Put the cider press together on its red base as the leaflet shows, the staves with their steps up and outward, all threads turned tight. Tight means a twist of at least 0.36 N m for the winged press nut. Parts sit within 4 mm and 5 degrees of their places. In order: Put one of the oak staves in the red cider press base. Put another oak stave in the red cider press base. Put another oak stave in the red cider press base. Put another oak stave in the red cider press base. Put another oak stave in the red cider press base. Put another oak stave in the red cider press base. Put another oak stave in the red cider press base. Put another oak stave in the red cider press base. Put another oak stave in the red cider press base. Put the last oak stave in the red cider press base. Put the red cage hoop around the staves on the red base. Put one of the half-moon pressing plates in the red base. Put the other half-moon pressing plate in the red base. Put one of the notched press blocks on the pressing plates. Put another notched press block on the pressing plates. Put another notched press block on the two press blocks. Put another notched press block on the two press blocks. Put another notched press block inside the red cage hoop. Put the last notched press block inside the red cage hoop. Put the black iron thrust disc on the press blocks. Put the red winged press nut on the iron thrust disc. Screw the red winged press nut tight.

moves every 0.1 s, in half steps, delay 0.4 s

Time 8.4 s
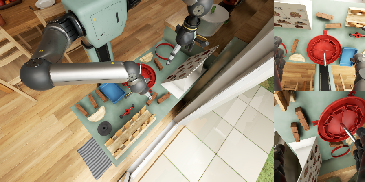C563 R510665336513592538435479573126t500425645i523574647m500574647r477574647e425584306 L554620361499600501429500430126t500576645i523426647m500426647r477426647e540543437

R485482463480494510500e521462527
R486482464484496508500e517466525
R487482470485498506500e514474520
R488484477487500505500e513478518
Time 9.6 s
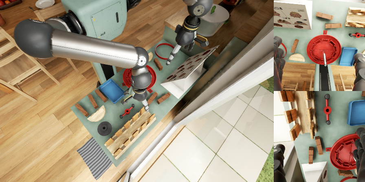C563 R503658315495600505431492572126t500425645i523574647m500574647r477574647e434562319 L554620361499600501429500430126t500576645i523426647m500426647r477426647e540543437

R499496503
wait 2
R498498504
hold
R499498503
R505512504t500504500i500496500m500496500r500496500 L502506511500490500500
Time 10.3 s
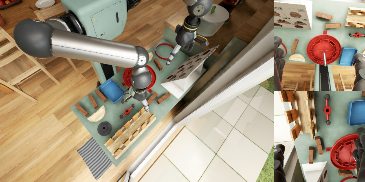C563 R503658315495600505431493572126t500425645i523574647m500574647r477574647e434561320 L554620361499600501429500430126t500576645i523426647m500426647r477426647e540543437

R513532506t500507500i500493500m500493500r500493500 L507516519500476500500e510500513
R524558509t500510500i500490500m500490500r500490500 L514528531500458500500e524506525
R535582512497500499500t500510500i500490500m500490500r500490500e549560485 L518538545500440500500e547520535
R541596515t500509500i500490500m500490500r500490500e555576483 L523548554500430500500e557532541
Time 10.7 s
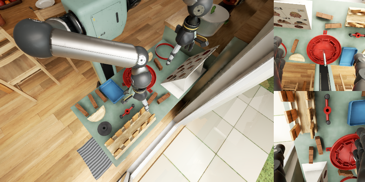C563 R503658316495600505431493572126t500425645i523573647m500573647r477573647e434561320 L554620361499600501429500429126t500576645i523426647m500426647r477426647e540543437

R540596513t500507499i500490499m500490499r500490499 L524550556500426500500e555534542
R532576511t500506499i500489499m500489499r500489499 L522550552500426500500e539524542
R520552509499502498500t500506500i500489500m500489500r500489500 L519546551499428498500e532520542
R509528507t500507499i500489500m500489500r500489500 L517546555499426498500e536528541
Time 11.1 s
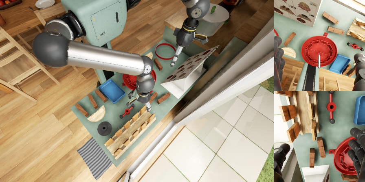C563 R509673317495600505431493572107t500436646i523561647m500561647r477561647e441569318 L557627369499600501459500409126t500576645i523426647m500426647r477426647e546545443

Rt500508499i500489500m500489500r500489500 L517546553500428500500
Rt500509500i500489500m500489500r500489500 L520550553500426500500
Rt500510500i500489500m500489500r500489500 L522548552500426500500
Rt500510500i500488500m500488500r500488500 L522548552500428500500
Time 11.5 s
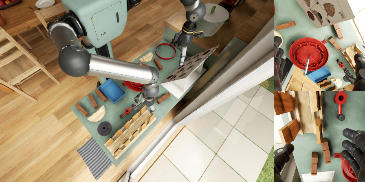C563 R515688319495600505431493572087t500443645i523548646m500548646r477548646e451581317 L562638380500600500514500401126t500576645i523426647m500426647r477426647e556551454

Rt500510500i500488500m500488500r500488500 L522548552500428500500e524536537
Rt500510500i500495500m500495500r500495500 L519548551500426500500e522534536
Rt500511500i500495500m500495500r500495500 L519546551500426500500
Rt500512500i500497500m500497500r500497500 L519548551500426500500
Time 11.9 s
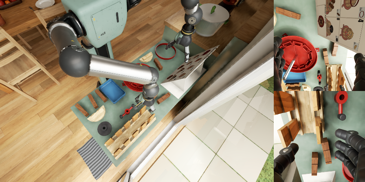C563 R516689319495600504431494572064t500453645i523535646m500535646r477535646e451582317 L567649392500600500565500424126t500576645i523426647m500426647r477426647e564559464

Rt500512500 L520550553500426500500
Rt500504499i500497499m500497499r500497499 L520548553502426499500
Rt500501500i500500501m500500501r500500501 L520546553502428499500e510534536
Rt500502500i500500501m500500501r500500501 L520548553500426500500e506534538
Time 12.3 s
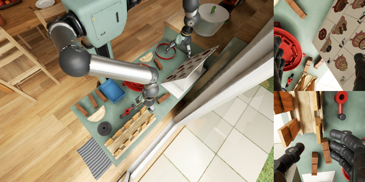C563 R516688320495600504431494572044t500464645i523526646m500526646r477526646e451582317 L572660403499600500595500470126t500576645i523426647m500426647r477426647e569567474

Rt500506499i500498500m500498500r500498500 L521546550499428498500e508546542
Rt500500501i500500499m500500499r500500499 L519548551500428500500e507550540
Rt500501501 L519548551500426500500e503544540
Ri500501500m500501500r500501500 L521546550499428498500e499538538
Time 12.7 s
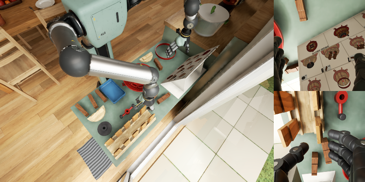C563 R516689320495600504431494572035t500471645i523524647m500524647r477524647e451582317 L577671415500600500597500526126t500576645i523426647m500426647r477426647e573577484

Rt500501500 L519546551499428498500e496536537
L518546550500428500500
R497500499 L518546550500430500500
L515536540500444500500
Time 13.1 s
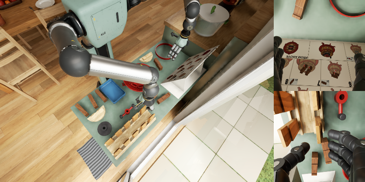C563 R516689320495600504431494572033t500473645i523524646m500524646r477524646e451582317 L582682426499600500568500574126t500576645i523426647m500426647r477426647e574587494

L510526529500458500500
L505512516499478498500
L500502504501492497500
hold
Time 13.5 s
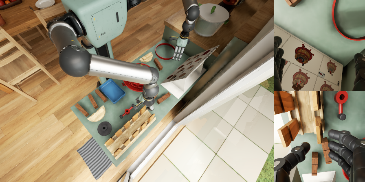C563 R516689319495600504431494572033t500474645i523524646m500524646r477524646e451582317 L587693437499600500521500598126t500576645i523426647m500426647r477426647e572595503

hold
hold
hold
L496496500
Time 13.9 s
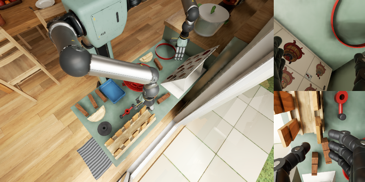C563 R516689319495600504431494572033t500474645i523524646m500524646r477524646e451582317 L588696440500600500506500600126t500576645i523426647m500426647r477426647e571598506

R495498499
L496496500
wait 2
R492520498500498500500t500502500
R488540496t500505500i500496500m500496500r500496500
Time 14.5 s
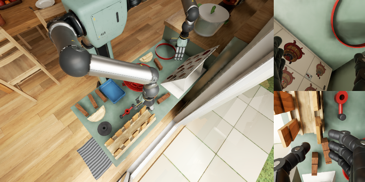C563 R516689319495600504431494572033t500474645i523524646m500524646r477524646e451582317 L588696440500600500506500600126t500576645i523426647m500426647r477426647e572598506

R490548494502498499500t500506500i500495500m500495500r500495500e506542490
R493544497t500506500e506546490
R495528499500500500500t500506500i500495500m500495500r500495500e506534494
Rt500506500i500495500m500495500r500495500
